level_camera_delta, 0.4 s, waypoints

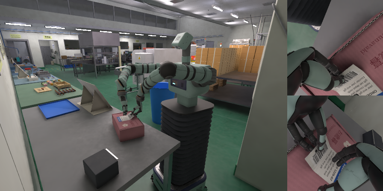R -143 422 929, -11 98 18, 30 21 -93, 54, tips 13 6 105, 18 72 105, 3 73 105. L -86 443 920, -76 57 -32, -47 -81 -34, 0, tips 13 -34 104, 18 -41 105, 4 -44 104. Base. Camera 545, 0 31 95, 100 1 0

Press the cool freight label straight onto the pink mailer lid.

R498522500500500500501t500500500i500500500m500499500 L500500500500500500500t502488495i499509496m500504498 B500500500
